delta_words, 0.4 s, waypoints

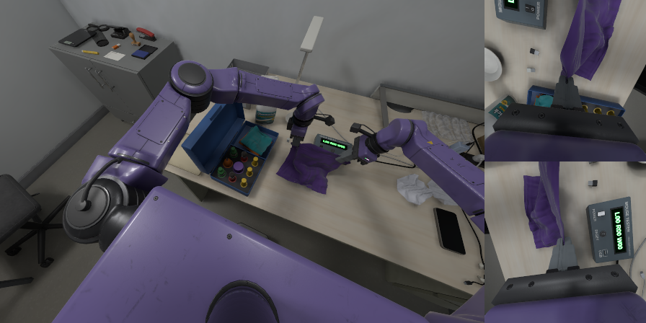R 392 563 313, -32 94 13, 39 0 92, 2. L 223 553 384, 12 99 -5, -39 0 -92, 3. Base. Head 25 62. Camera 697, 0 88 47, 100 0 0

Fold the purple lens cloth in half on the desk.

R left 4 down 12 near 3 tipaway 5 cw 1 tipright 3 open 1 L left 7 down 13 away 2 tipaway 5 cw 1 tipright 2 close 2 B500500500 E499500
